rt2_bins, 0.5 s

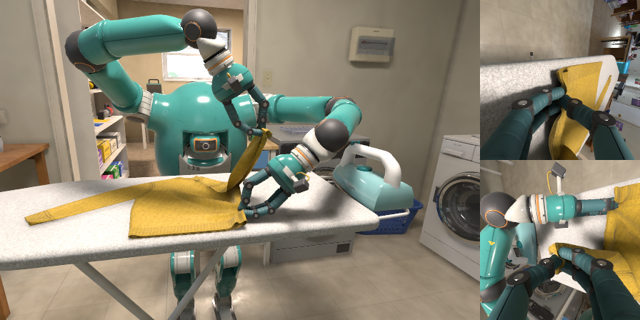R 534 82 1069, 2 55 -83, -5 -83 -55, 0, tips 0 -5 146, 12 6 147, -12 6 147. L 606 40 907, -4 -75 -66, -4 -66 75, 0, tips 0 7 145, 12 -2 147, -12 -5 147. Camera 1115 -94 1165, -94 22 -28, 22 98 2

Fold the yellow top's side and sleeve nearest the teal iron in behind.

0 125 130 127 129 130 126 255 128 128 128 128 128 128 128 128 128 128 129 130 129 127 128 169 128 165 139 128 92 137 128 94 136
